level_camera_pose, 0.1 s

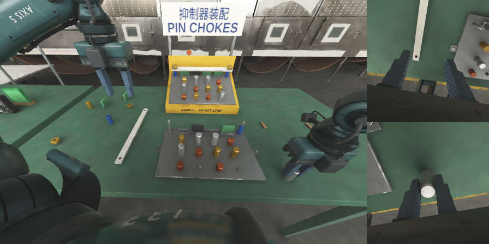R 311 331 174, 0 100 -1, 100 0 -3, 21. L -182 159 328, -1 100 1, 99 1 -11, 51. Base. Head 23 40. Camera 1218, 0 64 77, 100 0 0
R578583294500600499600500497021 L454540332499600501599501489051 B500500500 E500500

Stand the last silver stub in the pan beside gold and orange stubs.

R577581294500600499600500497000
